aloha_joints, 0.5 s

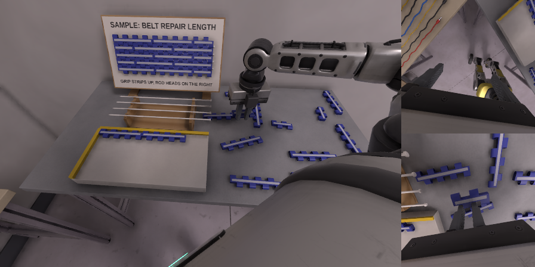R joints 62 78 -73 111 80 -82 60, 372 -372 83, 0 0 -100, -46 -89 0, 17. L joints -4 112 42 123 -50 105 -132, 270 300 371, 0 0 -100, 0 -100 0, 110. Torso joints 465. Base. Head -32 51. Camera 105 -40 483, 54 -33 -78, -53 -85 0
[-0.077, 1.956, 0.727, 2.149, -0.876, 1.836, -2.306, 1.00, 1.075, 1.364, -1.280, 1.942, 1.405, -1.430, 1.054, 0.15, 0.465, 0.000, 0.000, 0.000, -0.554, 0.889]

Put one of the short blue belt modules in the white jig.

[-0.077, 1.953, 0.726, 2.150, -0.878, 1.835, -2.306, 1.00, 1.124, 1.069, -1.326, 2.066, 1.313, -1.543, 1.547, 0.00, 0.466, 0.000, 0.000, 0.000, -0.552, 0.889]
